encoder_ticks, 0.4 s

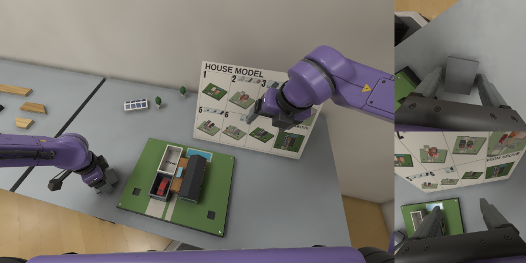R joints 112 66 86 132 60 105 48, 424 -199 1042, 28 4 -96, -25 -96 -11, 80. L joints 146 50 0 131 -74 -47 8, 357 318 819, 0 0 -100, 83 56 0, 76. Torso joints 730. Base. Head -1 55. Camera 123 -1 1435, 57 -1 -82, -3 -100 0
3326,2802,3024,3546,2731,3247,2591,80,3711,2619,2052,3534,1207,1519,2135,76,730,0,0,2048,2032,2673

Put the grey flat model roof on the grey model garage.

3325,2802,3023,3546,2731,3247,2591,80,3706,2619,2053,3532,1204,1521,2137,50,730,0,0,2048,2031,2673
